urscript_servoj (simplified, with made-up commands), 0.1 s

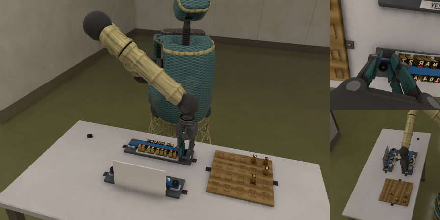R joints 136 23 45 118 122 54 96, 615 -38 932, 1 1 -100, -48 -87 -1, 25. Torso joints 544. Base. Camera 1622 -180 1703, -87 4 -49, 3 100 2
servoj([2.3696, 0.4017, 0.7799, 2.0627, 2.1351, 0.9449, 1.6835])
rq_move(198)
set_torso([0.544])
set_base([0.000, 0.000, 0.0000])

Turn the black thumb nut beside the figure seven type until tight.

servoj([2.3595, 0.4061, 0.7909, 2.0586, 2.1252, 0.9581, 1.6275])
rq_move(210)
set_base([0.000, 0.000, -0.0003])
